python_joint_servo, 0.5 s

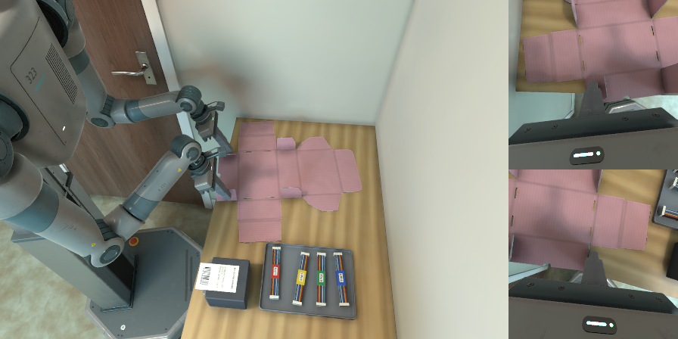R joints 2 -4 -42 107 -17 -96 43, 439 22 833, 34 -3 -94, -9 -100 0, 0. L joints -10 13 -8 120 12 -83 10, 457 236 829, 40 -9 -91, -9 -99 6, 0. Torso joints 897. Base. Camera 513 -639 1794, 3 62 -78, 99 -10 -5
right.servo_j([0.027, -0.068, -0.737, 1.868, -0.290, -1.681, 0.756])
right.gripper.move(0.000)
left.servo_j([-0.171, 0.233, -0.141, 2.089, 0.205, -1.454, 0.171])
left.gripper.move(0.000)
torso.move(0.897)
base.move(0.000, 0.000, 0.000)

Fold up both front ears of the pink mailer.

right.servo_j([0.007, -0.075, -0.772, 1.853, -0.341, -1.599, 0.799])
left.servo_j([-0.187, 0.213, -0.154, 2.017, 0.201, -1.363, 0.164])
